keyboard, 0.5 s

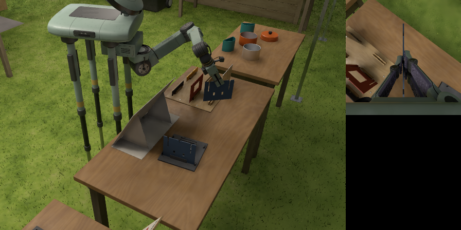R 291 947 1569, 52 85 10, 18 1 -98, 3. Base. Camera 1183, 2 60 80, 100 -3 0

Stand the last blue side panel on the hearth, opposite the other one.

> a66 f13 s101 e13 x3
